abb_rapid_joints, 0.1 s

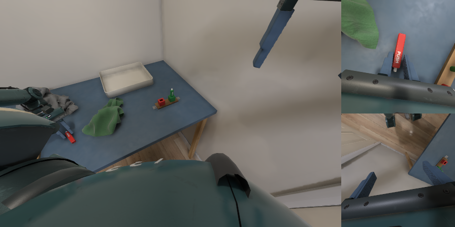R joints 139 32 -99 104 -45 98 -109, 337 -103 440, 0 0 -100, 0 100 0, 110. L joints 76 87 -122 57 134 -82 24, 216 603 17, -20 -50 -84, -94 35 1, 24. Torso joints 411. Base. Head 20 50. Camera 102 26 535, 60 22 -77, 34 -94 0
T_ROB_R: MoveAbsJ [139.4,32.5,-98.6,103.8,-45.4,98.2,-108.5], vmax, fine, tool0;
T_ROB_R: g_MoveTo 110.0;
T_ROB_L: MoveAbsJ [76.1,86.6,-122.1,56.6,133.9,-82.1,24.0], vmax, fine, tool0;
T_ROB_L: g_MoveTo 23.9;
Set_torso [411.1];
Set_base [0.0,0.0,0.0];
Set_head [20.1,50.0];

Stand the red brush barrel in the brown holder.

T_ROB_L: MoveAbsJ [76.1,86.7,-122.1,56.7,133.9,-82.1,24.0], vmax, fine, tool0;
T_ROB_L: g_MoveTo 10.2;
Set_head [20.0,49.9];
